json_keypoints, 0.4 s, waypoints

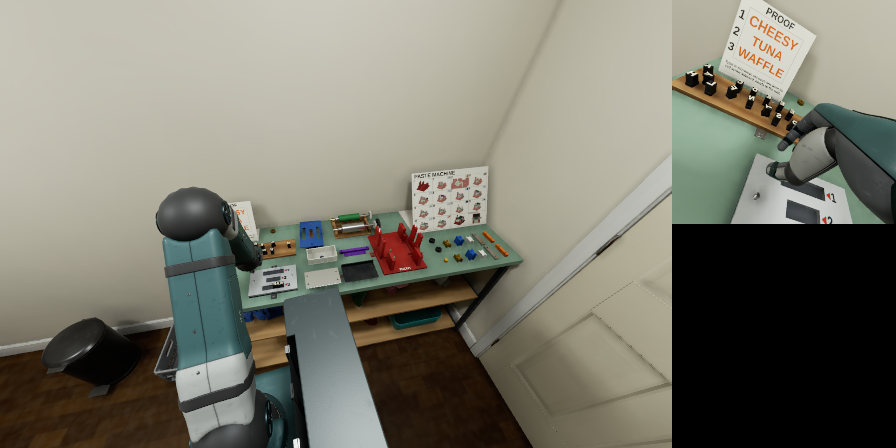R 93 -547 65, 21 -10 -97, -26 -96 5, 12, tips 15 28 125, 15 65 125, 7 44 74. Base. Head -105 41. Camera -82 92 797, -20 -73 -66, -97 26 0
{"arm": {"points": [67.8, -535.0, 181.8, 96.6, -531.9, 64.3, 88.5, -562.4, 65.7], "thumb": [14.9, 27.9, 124.6], "index": [15.2, 65.1, 125.4], "middle": [6.6, 44.0, 74.3]}, "base": [0.0, 0.0, 0.000], "head": [-1.834, 0.721]}

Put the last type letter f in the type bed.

{"arm": {"points": [135.0, -630.7, 158.0, 205.1, -653.0, 61.9, 189.2, -680.5, 61.9], "thumb": [15.1, 27.9, 124.6], "index": [15.1, 65.4, 125.4], "middle": [6.5, 43.9, 74.3]}}
